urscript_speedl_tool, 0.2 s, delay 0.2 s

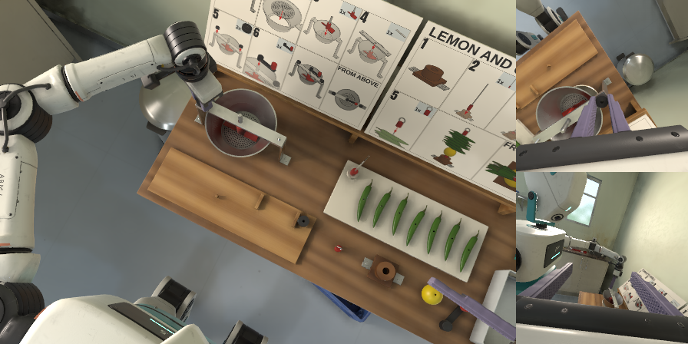R 204 650 -66, -81 7 59, 57 -16 81, 128. L -122 993 394, 0 100 0, -61 0 79, 25. Base. Camera 1915, 0 97 22, 100 0 0

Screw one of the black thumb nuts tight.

speedl(in_tool([0.000, 0.000, 0.000, 0.00, 0.00, 0.00]), a=5) # right
rq_move(0) # right
speedl(in_tool([0.000, 0.000, 0.000, 0.00, 0.00, -0.02]), a=5) # left
rq_move(175) # left
set_base([0.000, 0.000, 0.00])
